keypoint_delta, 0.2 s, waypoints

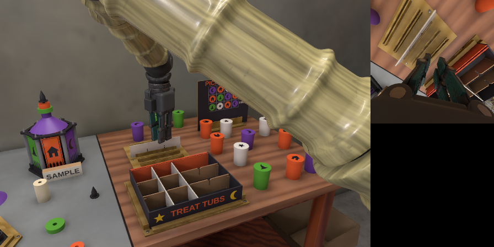R -82 396 819, 0 100 -1, 74 0 -67, 18. Base. Camera 1302, -1 40 92, 100 1 0

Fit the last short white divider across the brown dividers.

R491499523503499504495499496 B500500500
